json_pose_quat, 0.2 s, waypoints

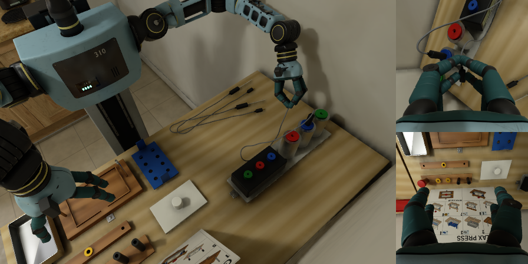R 538 -184 316, 0 0 -100, 0 100 0, 112, tips 19 -66 131, 19 66 131, -19 66 131, -19 -66 131. L 517 476 152, 55 -25 -80, -80 -43 -42, 0, tips 18 1 129, 19 -7 131, -19 -10 129, -19 11 130. Base. Camera 834 -44 776, -53 27 -81, 56 82 -9
{"right": {"position": [0.538, -0.184, 0.316], "rotation": [0.001, 0.000, -1.000, 0.000], "gripper": 0.112, "thumb": [0.019, -0.066, 0.131], "index": [0.019, 0.066, 0.131], "middle": [-0.019, 0.066, 0.131], "ring": [-0.019, -0.066, 0.131]}, "left": {"position": [0.517, 0.476, 0.152], "rotation": [0.054, -0.785, 0.531, -0.315], "gripper": 0.000, "thumb": [0.018, 0.001, 0.129], "index": [0.019, -0.007, 0.131], "middle": [-0.019, -0.010, 0.129], "ring": [-0.019, 0.011, 0.130]}, "base": [0.000, 0.000, 0.000]}

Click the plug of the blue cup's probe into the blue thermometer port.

{"right": {"rotation": [0.000, 0.000, -1.000, 0.000]}, "left": {"position": [0.529, 0.453, 0.173], "rotation": [0.061, -0.781, 0.442, -0.438], "thumb": [0.018, -0.034, 0.095], "index": [0.019, 0.043, 0.068], "middle": [-0.019, 0.038, 0.075], "ring": [-0.019, -0.038, 0.074]}}
